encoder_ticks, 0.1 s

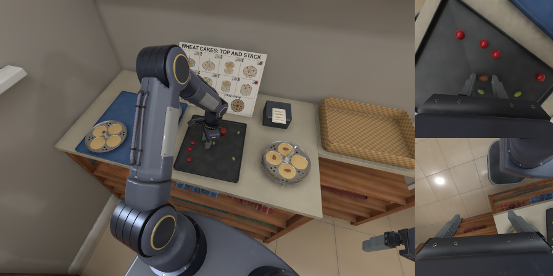R joints 8 -20 -3 126 -22 71 -4, 243 -314 266, 0 0 -100, 0 100 0, 110. L joints 1 49 -7 94 -32 46 -27, 475 263 25, -12 13 -98, 74 67 0, 37. Torso joints 516. Base. Head 27 54. Camera 37 33 740, 52 27 -81, 45 -89 0
2137,1825,2017,3484,1800,2856,2007,110,2058,2607,1969,3119,1680,2573,1735,37,516,0,0,2048,2355,2662

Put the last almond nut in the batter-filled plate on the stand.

2137,1824,2018,3484,1800,2857,2007,110,2061,2616,1966,3118,1677,2562,1738,37,516,0,0,2048,2355,2662
